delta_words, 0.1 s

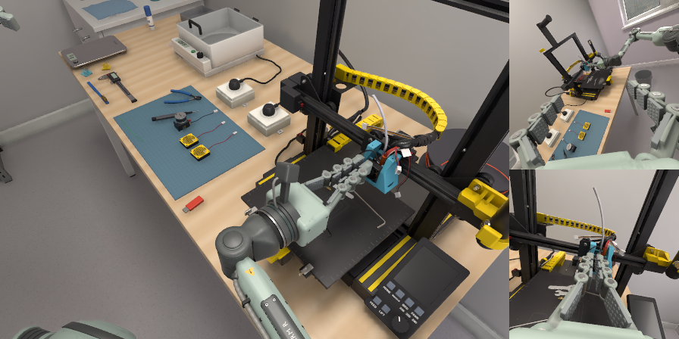R 154 386 351, 79 0 61, 61 0 -79, 5. L -403 214 445, 93 25 -26, -32 25 -91, 116. Camera 599, -3 74 67, 100 4 0

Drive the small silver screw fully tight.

R right 2 away 2 close 5 L right 0
